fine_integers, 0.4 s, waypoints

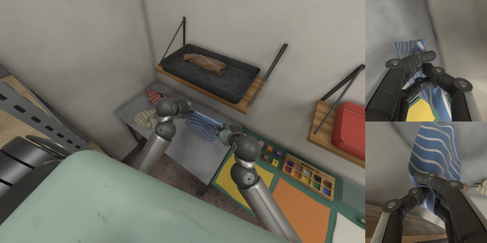R 503 -23 282, 67 26 -70, -66 63 -41, 0, tips 0 -3 143, 23 -9 142, 0 12 150, -23 -4 144. L 551 188 283, 69 -8 -72, 58 -54 61, 0, tips 0 3 141, 23 5 142, 0 -10 150, -23 10 142. Base. Head 23 54. Camera 121 28 814, 53 23 -81, 39 -92 0
50324,-2296,28170,-10884,20748,-1151,0,0,-318,14349,2303,-870,14154,0,1168,15021,-2303,-425,14402,55086,18844,28288,22838,12039,8587,0,0,334,14114,2303,514,14186,0,-1044,14978,-2303,992,14181,0,0,0,3971,9499

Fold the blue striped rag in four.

44555,-720,27458,-11666,22206,94,0,0,1400,13304,2303,-962,14115,0,-954,14132,-2303,-871,14136,49489,20371,27562,23578,12473,6758,0,0,-769,13454,2303,502,14173,0,933,14064,-2303,1022,14169,-7,11,-2,3946,9482
